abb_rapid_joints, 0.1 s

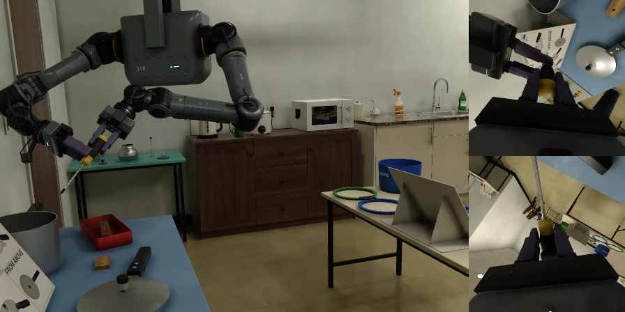R joints 57 33 -64 71 -57 26 -18, 568 -45 333, 0 88 -48, -65 -36 -66, 31. L joints 34 23 -62 112 -3 -70 104, 535 -27 354, 76 -26 -60, -21 77 -60, 29. Torso joints 628. Base. Camera 1608 592 513, -96 -20 -17, -20 98 -4
T_ROB_R: MoveAbsJ [57.1,32.6,-63.7,71.2,-56.6,26.2,-18.3], vmax, fine, tool0;
T_ROB_R: g_MoveTo 30.8;
T_ROB_L: MoveAbsJ [33.9,22.7,-62.1,111.5,-2.8,-70.1,103.5], vmax, fine, tool0;
T_ROB_L: g_MoveTo 28.5;
Set_torso [627.8];
Set_base [0.0,0.0,0.0];

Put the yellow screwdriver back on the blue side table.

T_ROB_R: MoveAbsJ [57.5,32.3,-64.1,70.5,-56.9,26.8,-18.9], vmax, fine, tool0;
T_ROB_R: g_MoveTo 0.0;
T_ROB_L: MoveAbsJ [34.1,22.8,-62.4,111.5,-2.4,-70.0,103.6], vmax, fine, tool0;
T_ROB_L: g_MoveTo 47.5;
Set_base [0.0,-0.1,0.0];
